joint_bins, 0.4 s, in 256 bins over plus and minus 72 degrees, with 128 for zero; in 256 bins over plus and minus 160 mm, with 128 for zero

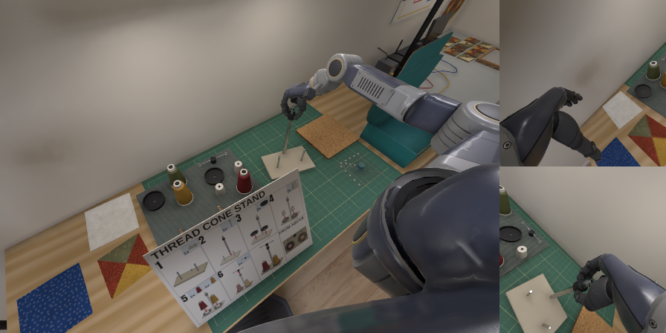R joints 65 83 -93 68 100 -50 -26, 583 -394 232, -1 0 -100, 92 40 -1, 19, tips 15 31 124, 23 65 125, 7 66 125, -10 40 63, -21 39 57. L joints 80 69 -55 109 67 -93 14, 443 379 371, 0 0 -100, -100 0 0, 96, tips 15 12 123, 21 -106 124, 4 -106 125, -13 -107 122, -28 -104 102. Torso joints 746. Base. Head -23 54. Camera 101 -29 737, 54 -23 -81, -39 -92 0

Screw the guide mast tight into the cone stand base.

127 139 113 147 81 135 227 11 129 128 128 128 128 128 128 127 127 128 128 126 128 128 126 128 129 128 128 128 128 128 255 128 128 128 128 128 128 128 128 128 128 128 128 128 128 128 127 128 128 128 128 128
